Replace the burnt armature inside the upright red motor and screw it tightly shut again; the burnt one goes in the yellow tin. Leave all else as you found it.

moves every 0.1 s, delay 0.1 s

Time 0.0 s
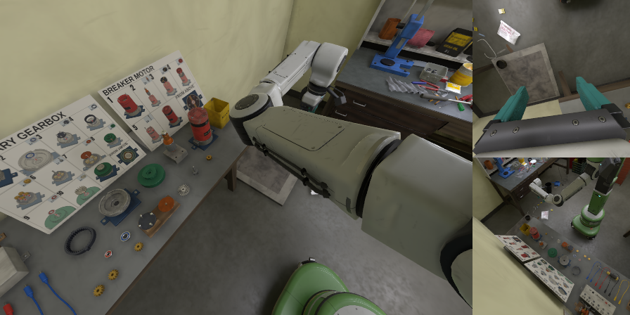C556 R567622375500600500434500425094e508568317 E451555

hold
E510499
E535498
E568495
E599493
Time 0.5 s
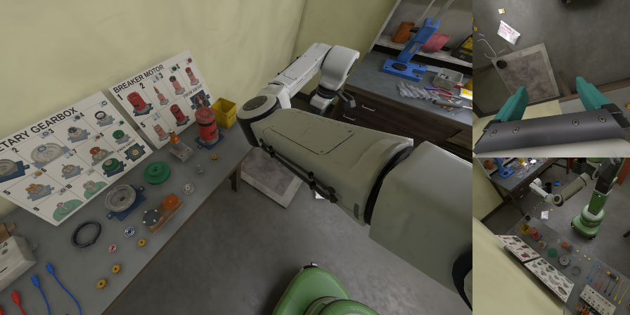C555 R585622365500600500425500433094e519568315 E458555

E618492
E619492
E603493
E571495
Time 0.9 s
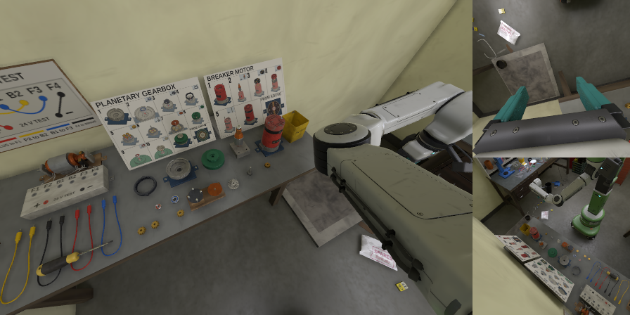C553 R641623306500600500403500477094e559569293 E486553

hold
hold
hold
hold
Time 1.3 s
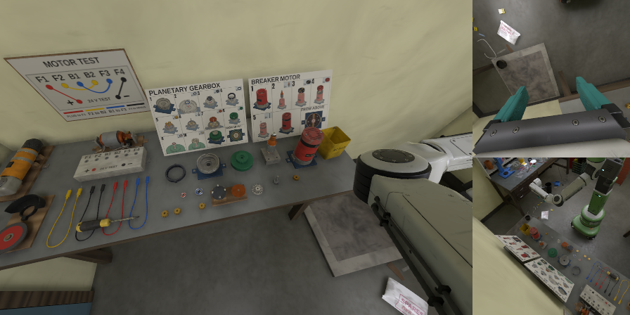C553 R650623286500600500401500490094e567569284 E494552

hold
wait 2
B501503501
B505509502
B510518505
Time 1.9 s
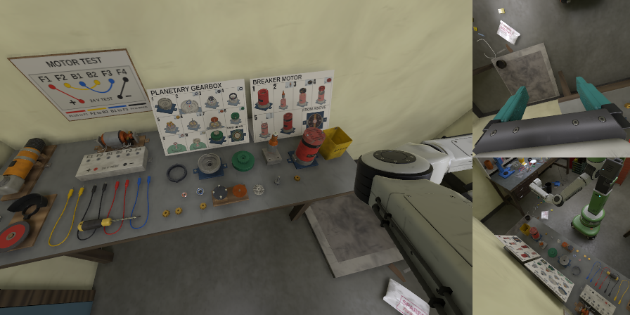C553 R650623286500600500400500490094e567569284 E494552

B515527507
B520535509
B523543511
B526549513
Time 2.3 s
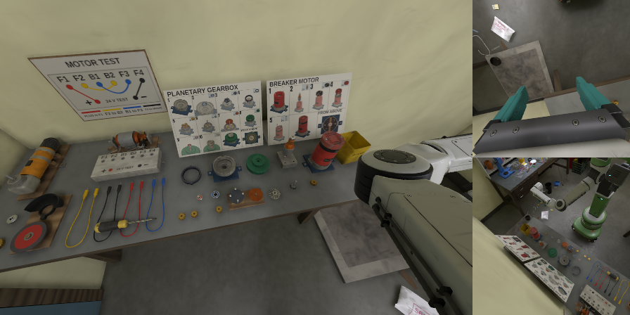C553 R650623286500600500400500490094e567569284 E494552

B529553515
B531556515
B532559515
B532559516
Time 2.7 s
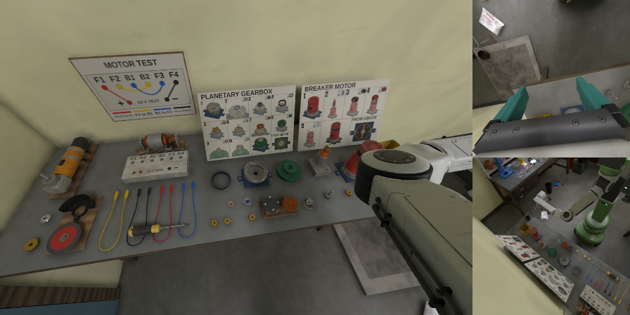C553 R650623286500600500400500490094e572569282 E494552

B531557515
B529554514
B527550513
B524544512
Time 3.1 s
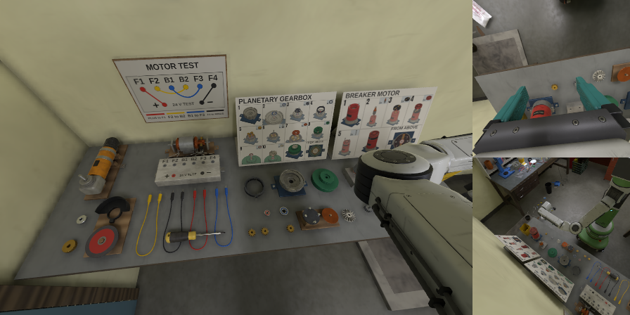C553 R650623286500600500400500490094e571569283 E494552

B520536510
B516528508
B511520505
B506510503
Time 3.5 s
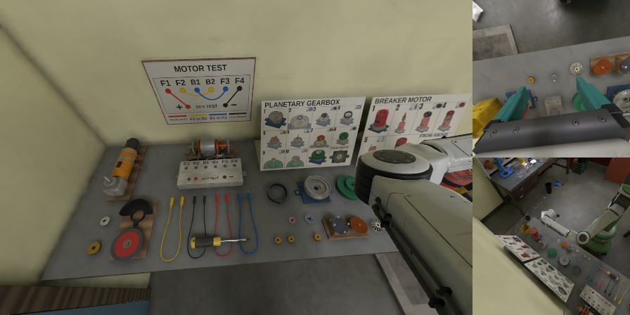C553 R650623285500600500400500490094e568569284 E494552

hold
hold
hold
hold
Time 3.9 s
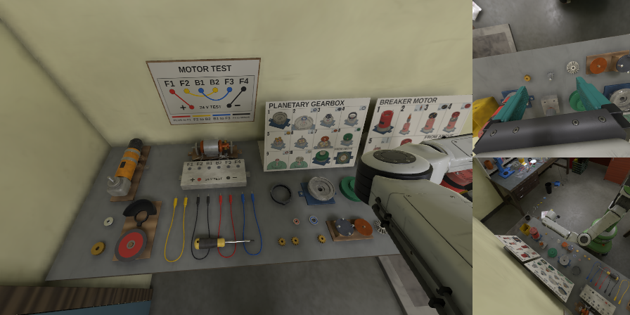C553 R650623286500600500400500490094e567569284 E494552

hold
R495490501500499500470 B500500500
R486481504500497500500
R467483511500492500500
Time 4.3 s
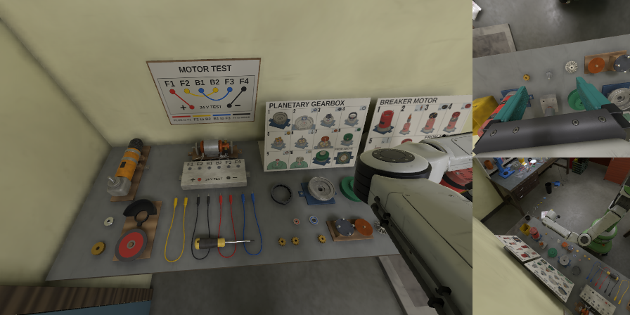C553 R648620286500600500401500489094e567569284 E494552

R448492516500487500500e450505504
R437498519500484500500e440507500
R436499520500484500500e438498500
R437500519499484500500e439495497
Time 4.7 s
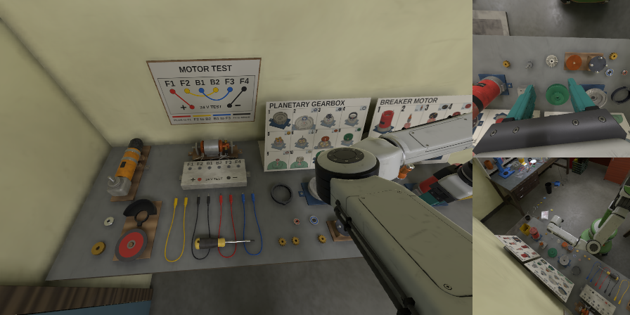C553 R627617293500600500404501471064e548570286 E494552

R435500520499484501500e441498491
R435500518499484501500e444503484
R436500517500485500500e445501481
R435500514500485499500e443491480
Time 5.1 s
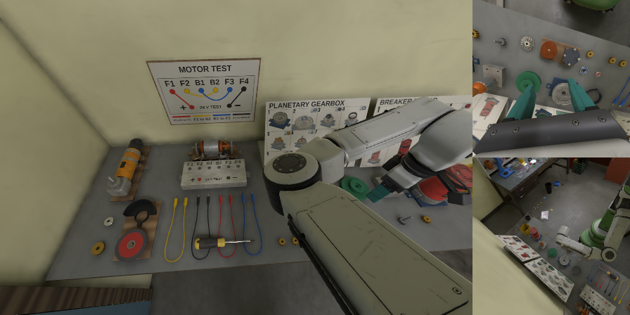C553 R600617301501600500414500449064e523570282 E494552

R434499510499485499500e444491476
R434499505498485499500e447497469
R434500502498485498500e451503463
R434500498498486497500e454504458
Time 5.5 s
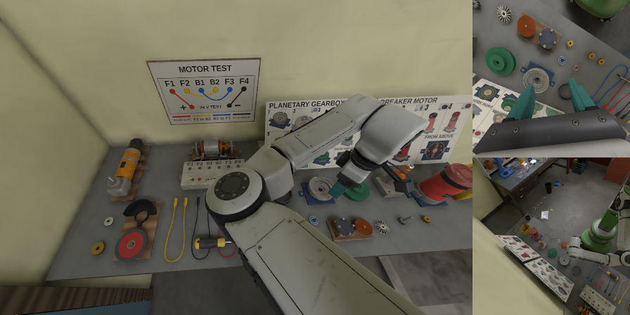C553 R572617305503600499427501432064e499568271 E494552

R434500495497487497500e457504454
R435499491497487497500e461503451
R436499488497487496500e465503448
R437500484498488495500e469503445
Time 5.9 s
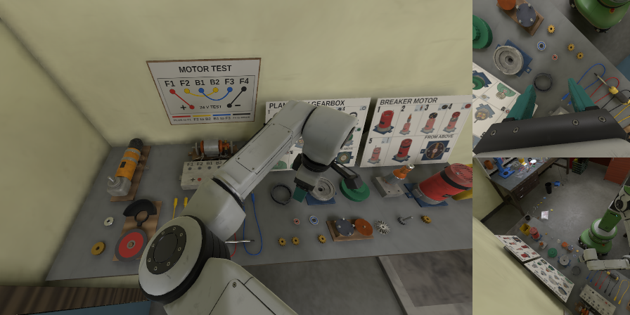C553 R541617302510599496444502417064e477570246 E494552

R437500482497488495500e474503445
R438500479497489495500e479502446
R439499477497489495500e483500447
R440499475497489494500e487499449
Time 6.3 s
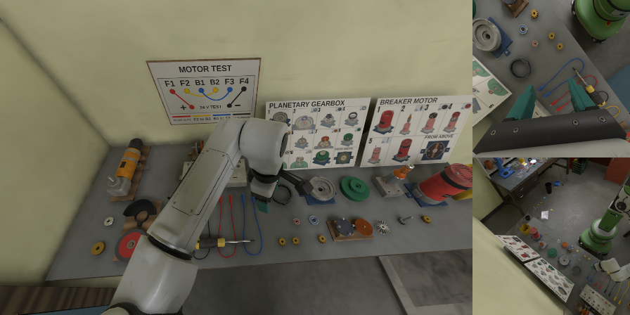C553 R517617295517598495457503410064e469571229 E494552

R440499475497489494500e491498453
R440499475497490494500e494497459
R440500475497490494500e496497464
R442507476496489493500e498499470
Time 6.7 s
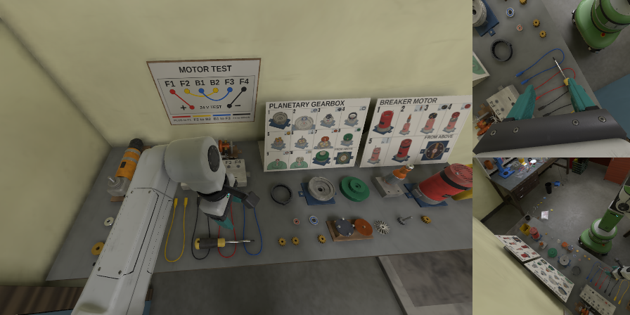C553 R489617283529596494474502404064e464570204 E494552

R446514478496488491500e501503477
R460527484497488490500e506511486
R475539489498489489500e511519494
R491548495499490488500e514524501
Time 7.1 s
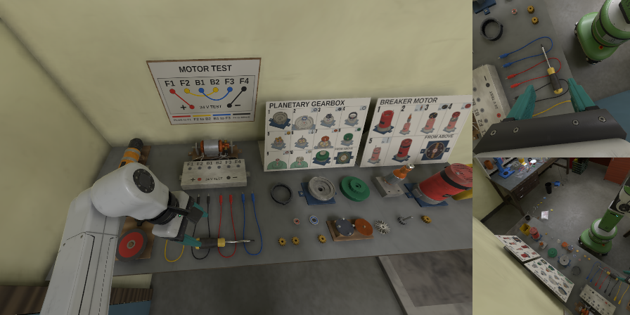C553 R471627276544590496491501400064e466574198 E494552

R499550499499491489500e515525506
R503545501499493491500e513522509
R502535501500494493500e511517508
R501519501500496496500
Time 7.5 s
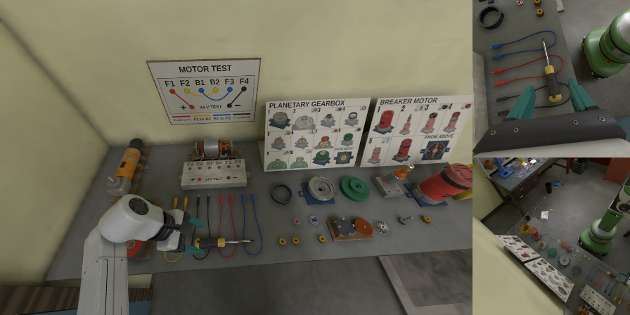C553 R471644275556583500501500400064e471582200 E494552

R500507500
hold
hold
hold
R500509500500499500488
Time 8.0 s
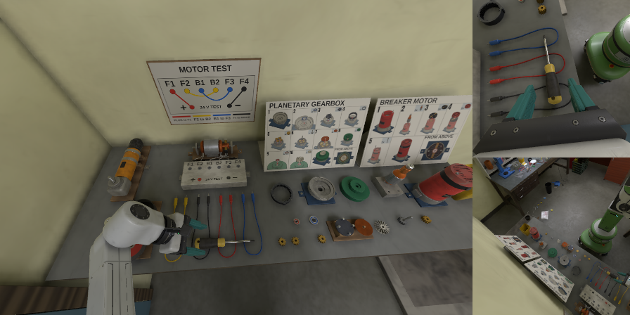C553 R471648276557582502503500400064e473584202 E494552

R499518499
R499522499500499500500
R499521500
R500521500
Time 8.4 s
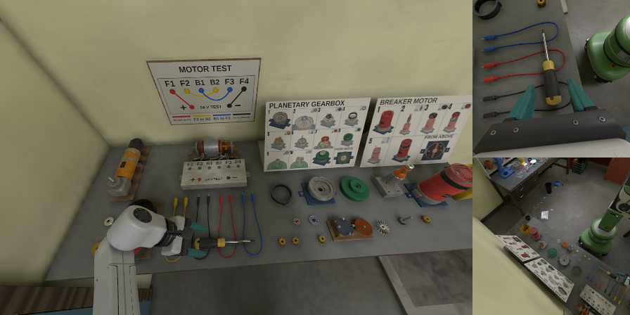C553 R470655275558582503505500400053e475587204 E494552

R500518500
R499511500
hold
hold
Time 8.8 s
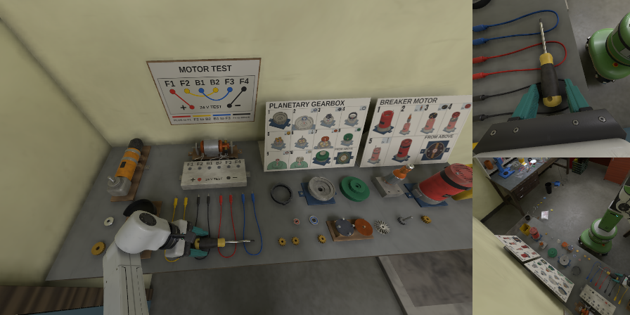C553 R470662275557582503505500400052e476588206 E494552

R501499500500499500460
R501499500500499500460
R500499500500500500460
hold
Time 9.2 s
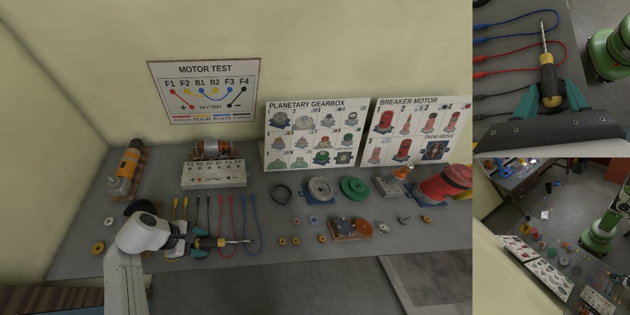C553 R470661275557582503506500400048e476588205 E494552

R500500500500500500460
R500500500500500500466
hold
hold
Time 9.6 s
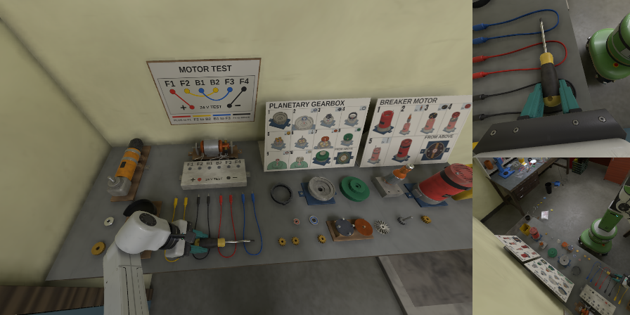C553 R470661275557582503505500400032e476588206 E494552

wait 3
R502487500500500504500e496495488
R505472500500500507500e492491479
R506458500500500510500
R506450500499501512500
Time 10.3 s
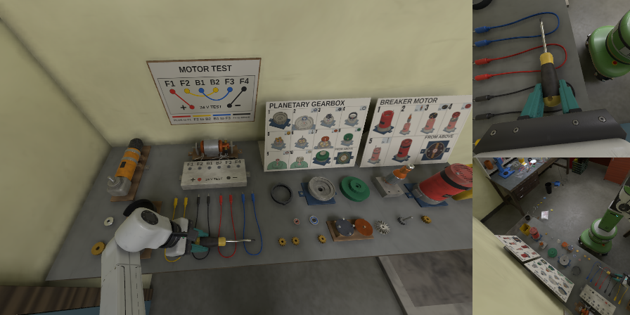C553 R471654275551586503505500400032e473585199 E494552

R506446501499502514500
R507445501500504515500e484473489
R506441501501508517500e481466495
R506437501501512519500e479460501
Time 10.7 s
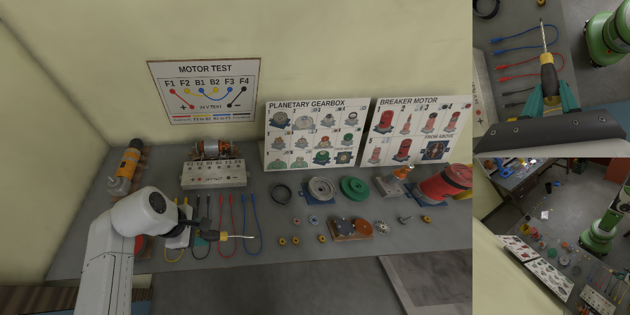C553 R474634276534594501502501400032e469578194 E494552

R508436505503520520500e479457508
R512439510506529519500e481456514
R516446514507537516500e485460516
R519455517507542512500e489466517
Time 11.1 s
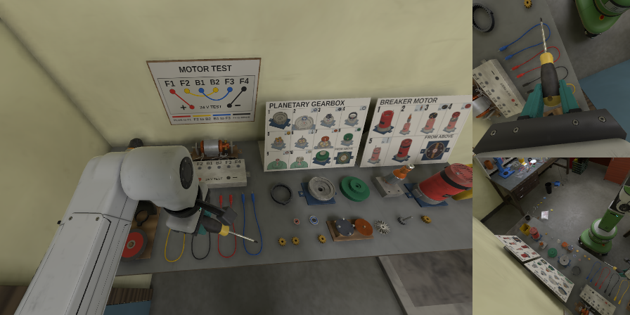C553 R477608278506600502473503404032e460560196 E494552

R521463518507544509500e493473516
R522469519508545507500e495480511
R523472518510545506500e497487505
R523475516512544504500e499494499
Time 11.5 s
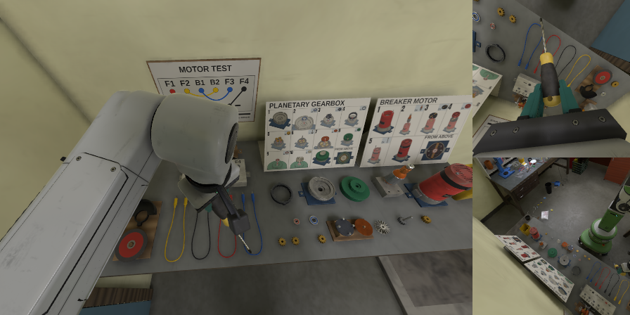C553 R486591285495599513421504439032e457548203 E494552

R524477513515543502500e501503490
R526479510518542500500e503514482
R527482506521541497500e507527475
R528485502522540494500
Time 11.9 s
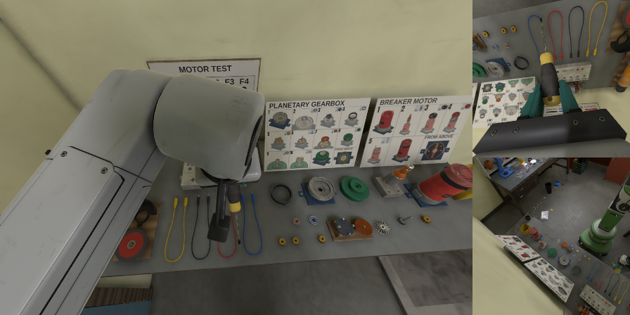C553 R498580291509592538401507507032e458552197 E494552

R527486499524539492500
R527487496525538490500
R525488495523533490500
R520490495520527492500
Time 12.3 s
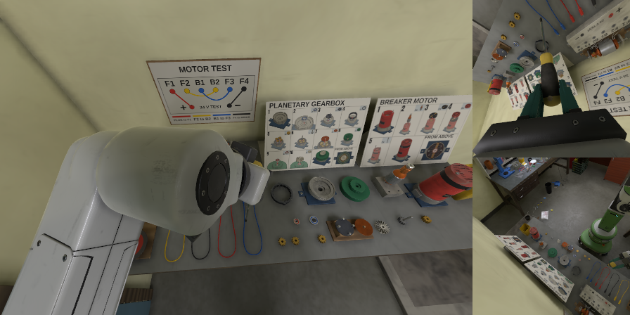C553 R509575291545573552421506561032e466572189 E494552

R512495497512516496500
hold
R501500499500501500500
hold
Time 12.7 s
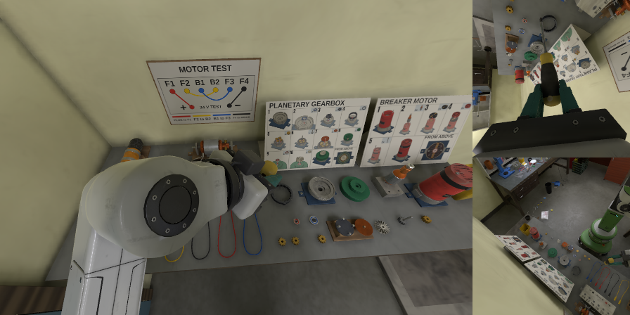C553 R513573289559562551435500576032e470578189 E494552

R500499500
B501497493
B503491482
B504484471
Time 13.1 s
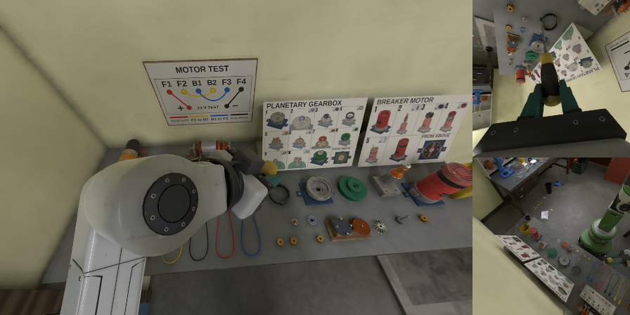C553 R513573289559562551435500576032e470578189 E494552

B505478459
B507473448
B508469440
B508465433
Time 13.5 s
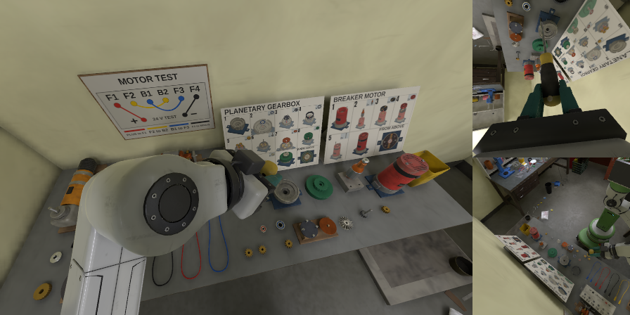C553 R513573289559562551435500576032e470578189 E494552

B509462427
B509460425
R500500500 B509460425
B509462426
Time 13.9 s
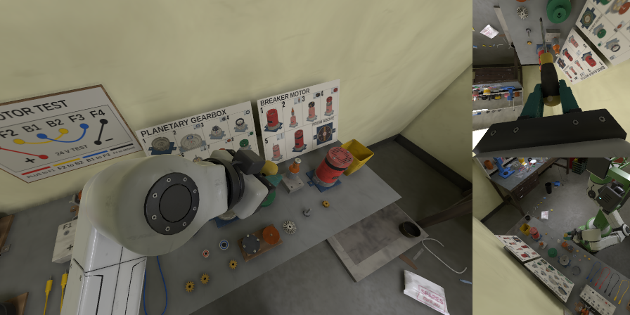C553 R513573289559562551435500576032e466578185 E494552

B508464431
B508467438
B507472446
B506477455
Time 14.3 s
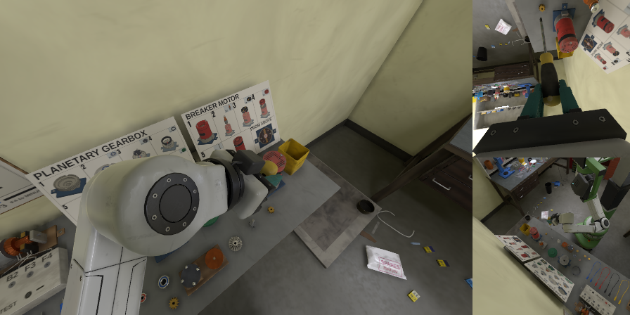C553 R513573289559562551435500576032e466578186 E494552

B505483467
B503489480
hold
hold
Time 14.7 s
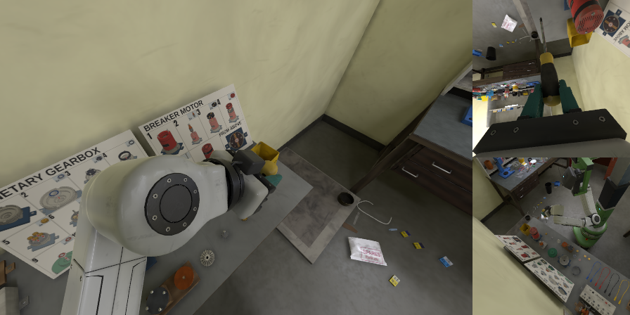C553 R513573289559562551435500576032e469578189 E494552

hold
hold
hold
R500502500 B500500500
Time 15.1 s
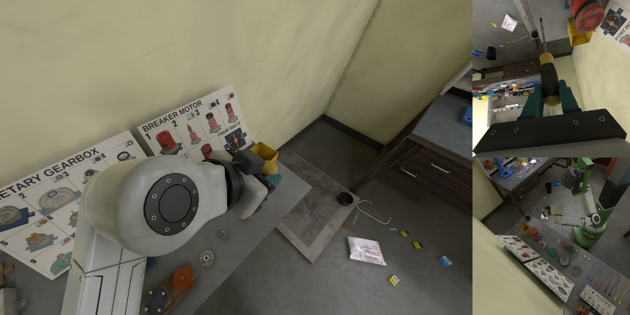C553 R513573289559562551435500576032e470578189 E494552

R500513500
R500527500
R499539499
R499546499e522525488
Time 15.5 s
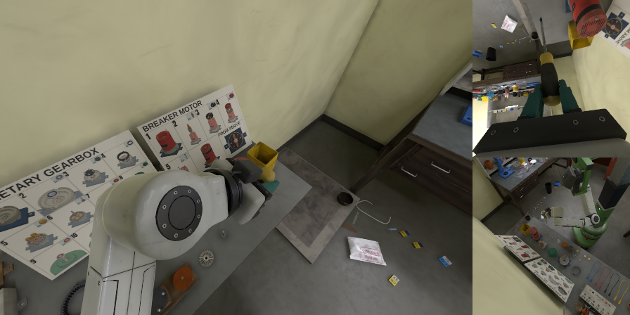C553 R513581290559562551435500576032e473582188 E494552

R499549500e522523487
R499549500e523522489
R499549500e524522490
R499548499e523520491
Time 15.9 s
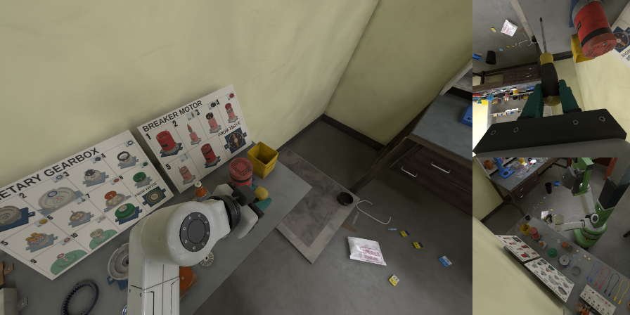C553 R513604290559562551435500576032e485595182 E494552

R500542499e519516493
R500534499e515511495
R499520500e508506497
R499506500500499500500e503502499
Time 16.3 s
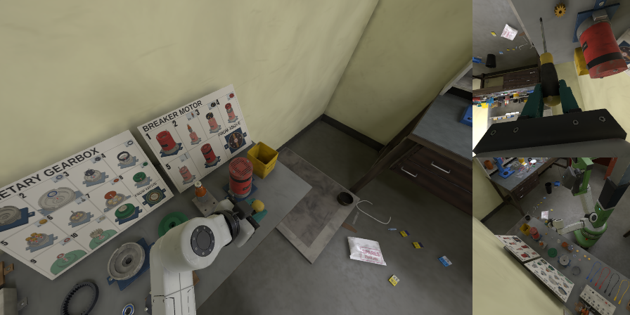C553 R512619289559562551435500576032e492600180 E494552

hold
hold
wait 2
R500502500500500500506
R500505500
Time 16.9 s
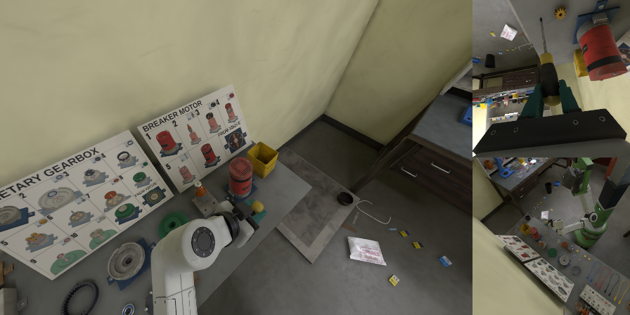C553 R512619289559562552434500575032e492600180 E494552

R500507500
R500507500499500501500
R500505499494500507500
R499506499488500513500
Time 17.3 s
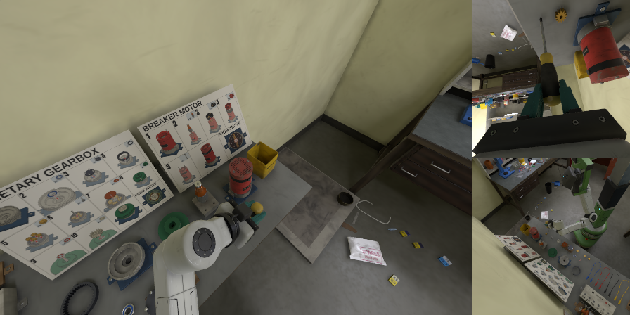C553 R513621290558563551434500575033e491600180 E494552

R498507498483500518506
R498508498481500520500
R499508498481501521500
R499507498482501521500
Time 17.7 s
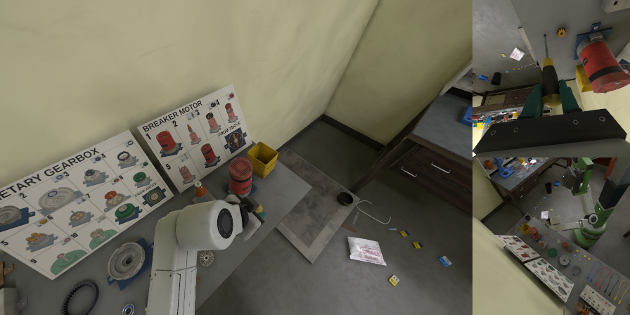C553 R512622289540585535434500575032e477588190 E494552

R498507498481500521500
R498505498481500520500
R498504499483500519506
R498503499485500518500
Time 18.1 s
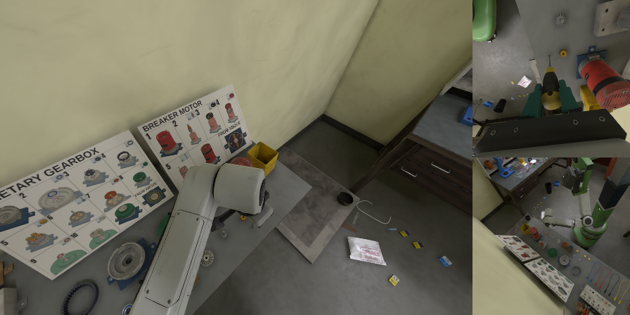C553 R511623288517598514434500575032e469579205 E494552

R498502499490500512500
hold
hold
hold
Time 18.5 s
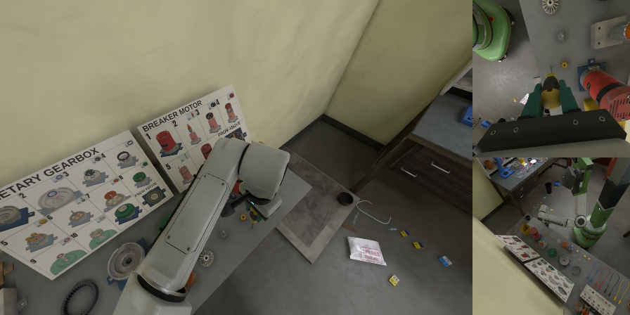C553 R511623288501600501434500576032e468574218 E494552

hold
hold
R500496500499500501490
R500488500499502501500
R500474500500512500500e490476507
